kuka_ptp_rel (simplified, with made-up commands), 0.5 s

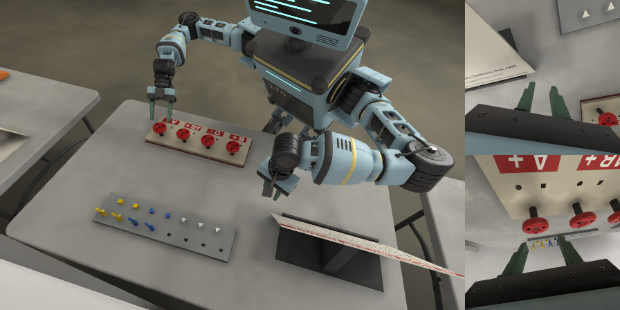R joints 115 78 -92 114 -88 32 -10, 555 -303 117, 56 52 -64, -68 73 -1, 59. L joints 140 50 -103 109 -80 87 -119, 496 250 152, 0 1 -100, 7 -100 -1, 30. Torso joints 318. Base. Camera 853 395 788, -46 -42 -79, -72 69 6

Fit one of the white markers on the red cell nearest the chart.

R: PTP_REL {A1 1.93, A2 -3.70, A3 6.21, A4 -10.85, A5 22.94, A6 28.01, A7 -37.12}
L: PTP_REL {A1 -6.32, A2 -13.49, A3 -0.60, A4 -22.87, A5 -1.27, A6 -3.38, A7 20.40}
